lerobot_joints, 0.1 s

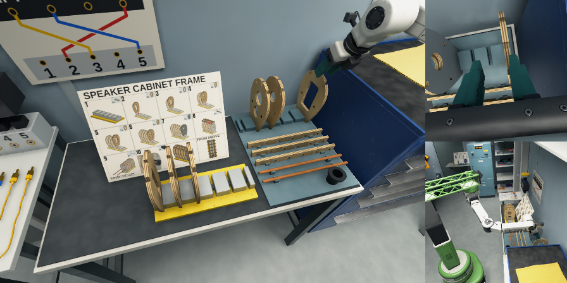R joints 101 79 -84 72 -102 65 0, 685 -557 247, 40 -23 -89, -50 -86 0, 36. Torso joints 444. Base. Head -44 50. Camera 497 141 625, 46 -45 -77, -69 -72 0
{"j1.pos": 101.1, "j2.pos": 78.9, "j3.pos": -84.0, "j4.pos": 71.8, "j5.pos": -102.2, "j6.pos": 64.6, "j7.pos": 0.1, "grip.pos": 38, "t1.pos": 444.4, "forward.pos": 0.0, "left.pos": 0.0, "turn_left.pos": 0.0, "pan.pos": -44.0, "tilt.pos": 50.1}

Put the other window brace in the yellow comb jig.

{"j1.pos": 100.2, "j2.pos": 78.8, "j3.pos": -83.3, "j4.pos": 67.5, "j5.pos": -101.1, "j6.pos": 64.1, "j7.pos": -3.7, "grip.pos": 38, "t1.pos": 444.4, "forward.pos": 0.0, "left.pos": 0.0, "turn_left.pos": 0.0, "pan.pos": -44.0, "tilt.pos": 50.1}
